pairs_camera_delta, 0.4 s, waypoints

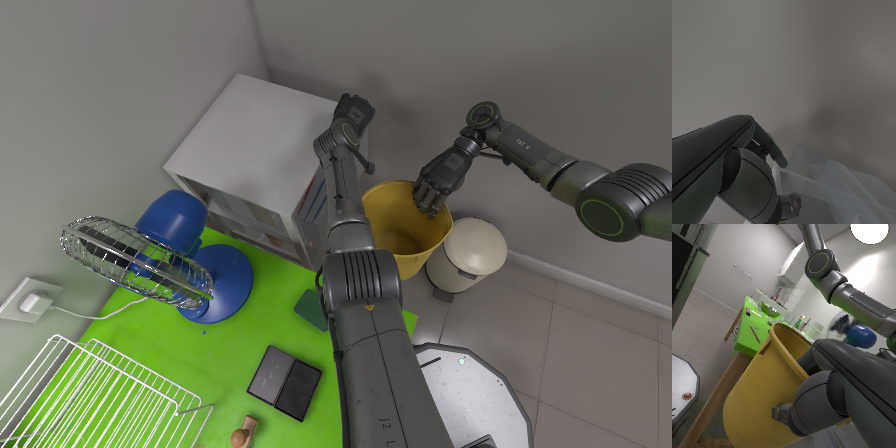R 247 -34 801, -23 69 68, -65 42 -64, 0, tips 18 45 148, 27 65 149, 6 59 147, -15 58 145, -32 62 130. L 44 -271 852, -17 -10 98, -57 82 -1, 23, tips 18 -27 147, 18 -84 149, 8 -52 85, -12 -46 75, -26 -47 68. Camera 1542, -4 -42 -91

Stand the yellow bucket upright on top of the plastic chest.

R: position x=+0 y=+0 z=-1 rotation rx=-0.2 ry=-0.3 rz=+0.1 thumb thumb_x=-3 thumb_y=+32 thumb_z=-15 index index_x=-4 index_y=-21 index_z=-10 middle middle_x=+0 middle_y=-3 middle_z=-2 ring ring_x=+0 ring_y=-1 ring_z=-1 little little_x=-1 little_y=-3 little_z=-1 | L: position x=+0 y=-23 z=-62 rotation rx=-3.0 ry=-0.1 rz=-0.4 grip=+1 thumb thumb_x=+0 thumb_y=+0 thumb_z=+0 index index_x=+1 index_y=+0 index_z=+0 middle middle_x=-1 middle_y=+0 middle_z=+3 ring ring_x=+0 ring_y=-1 ring_z=+3 little little_x=+1 little_y=+0 little_z=+2
